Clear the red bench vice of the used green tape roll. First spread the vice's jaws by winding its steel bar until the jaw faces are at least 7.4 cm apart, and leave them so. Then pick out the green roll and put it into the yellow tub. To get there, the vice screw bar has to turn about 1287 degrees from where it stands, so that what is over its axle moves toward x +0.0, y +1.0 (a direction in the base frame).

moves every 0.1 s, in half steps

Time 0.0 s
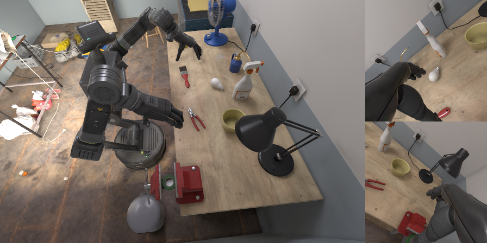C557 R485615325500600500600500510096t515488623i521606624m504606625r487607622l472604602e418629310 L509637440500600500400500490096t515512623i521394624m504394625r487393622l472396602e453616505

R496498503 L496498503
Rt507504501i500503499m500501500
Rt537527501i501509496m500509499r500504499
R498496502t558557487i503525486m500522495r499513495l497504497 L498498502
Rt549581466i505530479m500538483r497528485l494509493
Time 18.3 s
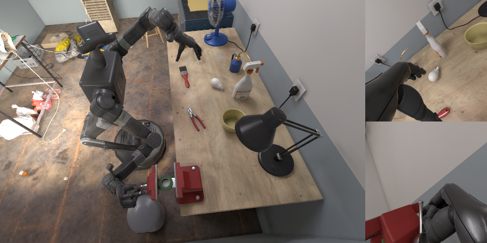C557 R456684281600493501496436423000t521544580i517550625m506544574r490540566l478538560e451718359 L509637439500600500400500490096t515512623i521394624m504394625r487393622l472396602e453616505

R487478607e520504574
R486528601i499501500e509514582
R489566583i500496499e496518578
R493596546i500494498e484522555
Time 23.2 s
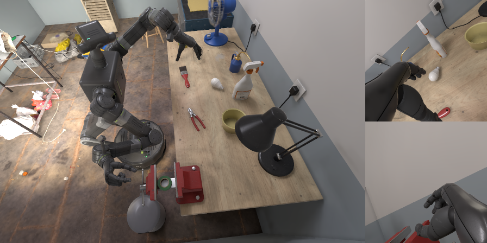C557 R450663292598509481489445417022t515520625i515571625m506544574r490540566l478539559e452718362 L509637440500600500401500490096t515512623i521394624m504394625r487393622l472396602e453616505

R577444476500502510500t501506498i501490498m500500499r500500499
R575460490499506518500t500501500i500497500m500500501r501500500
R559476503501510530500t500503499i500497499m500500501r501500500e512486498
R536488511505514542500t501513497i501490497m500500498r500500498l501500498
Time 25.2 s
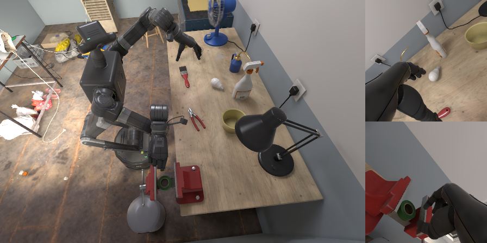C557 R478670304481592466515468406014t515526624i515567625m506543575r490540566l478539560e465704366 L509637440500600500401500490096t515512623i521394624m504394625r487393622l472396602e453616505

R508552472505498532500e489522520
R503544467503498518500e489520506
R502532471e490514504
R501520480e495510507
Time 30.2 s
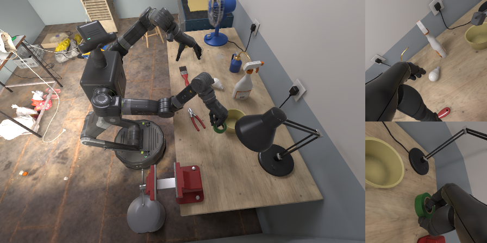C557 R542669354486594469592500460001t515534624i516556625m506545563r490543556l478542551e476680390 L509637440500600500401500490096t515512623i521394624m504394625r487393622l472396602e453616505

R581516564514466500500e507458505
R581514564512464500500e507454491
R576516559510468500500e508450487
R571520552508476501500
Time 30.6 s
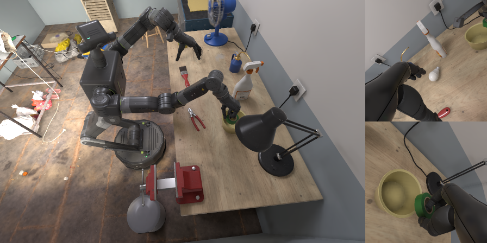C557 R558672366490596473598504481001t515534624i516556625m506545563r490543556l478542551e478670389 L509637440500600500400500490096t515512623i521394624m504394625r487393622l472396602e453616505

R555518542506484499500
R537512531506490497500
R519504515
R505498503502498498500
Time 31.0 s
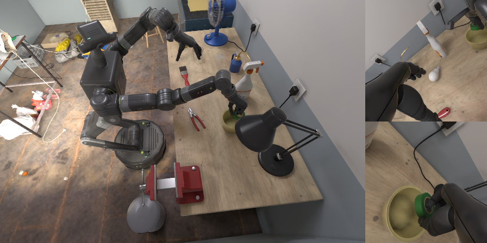C557 R569676374492597476599506491001t515534624i516556625m506545563r490543556l478542551e478661388 L509637440500600500401500490096t515512623i521394624m504394625r487393622l472396602e453616505

Rt503520493i503483493
Rt503513496i502490497m500501499l500500499
Rt502510497i501493498
Rt502509497i501492497
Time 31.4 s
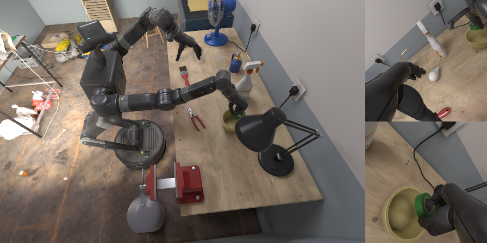C557 R569676374493597476600505492002t516534624i516557625m506546562r490543556l478542551e478661388 L509637440500600500400500490096t515512623i521394624m504394625r487393622l472396602e453616505

R496512501i501491496
R496536503
R499558504
R498566502
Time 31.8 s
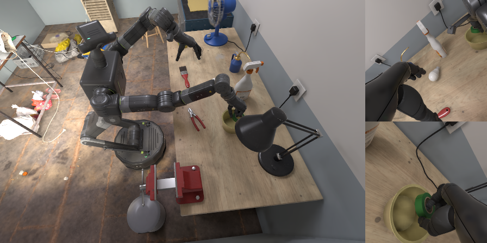C557 R569683374493597477600505492002t516534624i516557625m506546562r490543556l478542550e478667389 L509637440500600500401500490096t515512623i521394624m504394625r487393622l472396602e453616505

R496562501
R496556501
R496546501
R496536501
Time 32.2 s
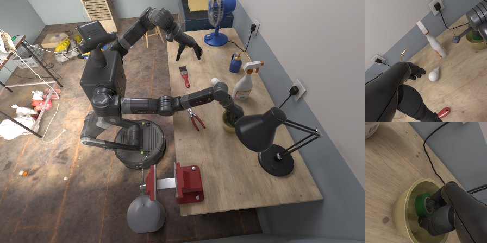C557 R569696374493597476600505492002t516534624i516557625m506546562r490543556l478542550e477677390 L509637440500600500401500490096t515512623i521394624m504394625r487393622l472396602e453616505

R498530500
R498522502
R496516501
hold
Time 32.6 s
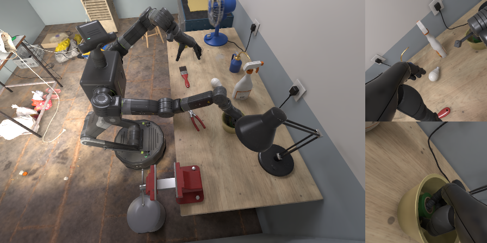C557 R569701374493597476600505492002t516534624i516557624m506546562r490543556l478542550e476681390 L509637440500600500400500490096t515512623i521394624m504394625r487393622l472396602e453616505

R498498500
hold
hold
Rt500505499i500496499
Rt499500500i500500501
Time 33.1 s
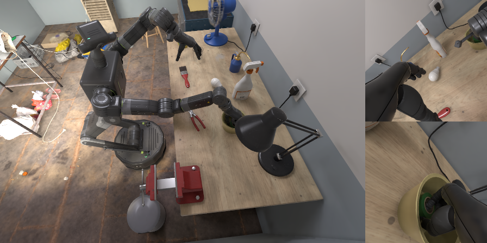C557 R569702374493597476600505492003t516533624i516557625m506546562r490543556l478542550e476681390 L509637440500600500401500490096t515512623i521394624m504394625r487393622l472396602e453616505

Rt500499500i500501500
Rt501499500i500501500
Rt501498500i500502499
Rt500497500i499503500
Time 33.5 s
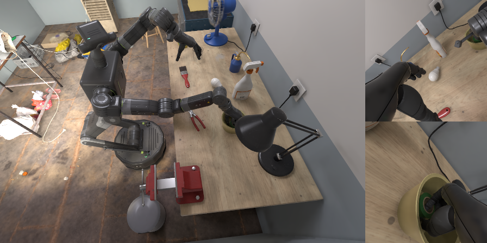C557 R569702374493597476600505492006t516531624i516559625m506546562r490543556l478542550e476681390 L509637440500600500401500490096t515512623i521394624m504394625r487393622l472396602e453616505

Ri500503500
Ri500504500m500498503r500499502l500500502
Rt500499500i500504500m500499504r500498506l500499503
Rt499499500m500500506r500499504l501498506
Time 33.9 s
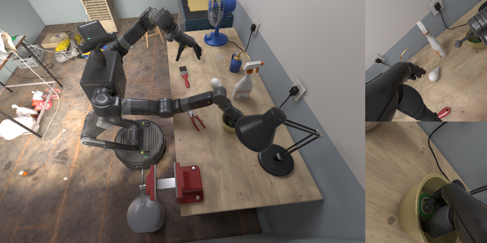C557 R569702374493597476600505492010t516529624i516564625m507544565r490542558l478541552e476681390 L509637440500600500401500490096t515512623i521394624m504394625r487393622l472396602e453616505

R496490503i499502500m500500504r500497504l501499503
R496476503t499499500m500498505r500498504l501498503
R498458502i500501500m500499504l501499503
R498442500m500500505
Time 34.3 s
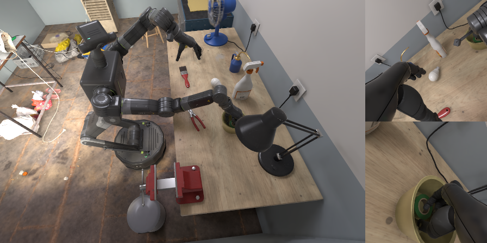C557 R569697374493597476600505492011t515528624i515566625m507543571r490539564l479539557e476678390 L509637440500600500401500490096t515512623i521394624m504394625r487393622l472396602e453616505

R496428501m500500502r500500502
R496414501m500500502l500500501
R486410502499500496500r500501501l500500501
R466412503498498490500r500501501
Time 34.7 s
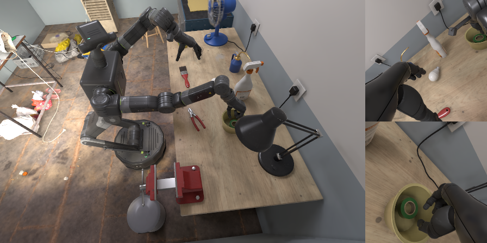C557 R568681374494597476600504492012t515528624i516567625m507543573r490540565l479539559e478668389 L509637440500600500401500490096t515512623i521394624m504394625r487393622l472396602e453616505

R446426506499496482500e495546509
R430438507498494476500e490572502
R426450506498494476500e487572492
R432458505497494480500e489552494
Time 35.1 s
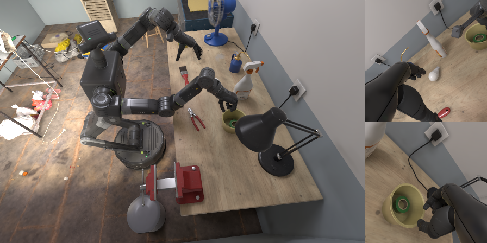C557 R556668375510596475599488495012t515528624i516567625m507543574r490540566l479539559e476680390 L509637440500600500400500490096t515512623i521394624m504394625r487393622l472396602e453616505

R448470504498496486500
R472484504
R490494504500498498500
R498498500500500500500
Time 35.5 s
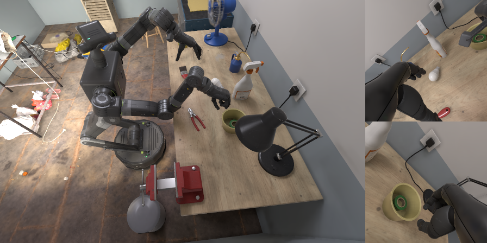C557 R550664376517595475598481498012t515528624i516567625m507543574r490540566l479539559e475685390 L509637440500600500401500490096t515512623i521394624m504394625r487393622l472396602e453616505

R498498500
hold
hold
hold
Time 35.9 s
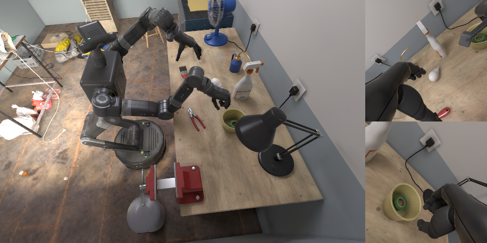C557 R550664375517595475598482497012t515528624i516567625m507543574r490540566l479539559e475685390 L509637440500600500400500490096t515512623i521394624m504394625r487393622l472396602e453616505

hold
hold
hold
hold
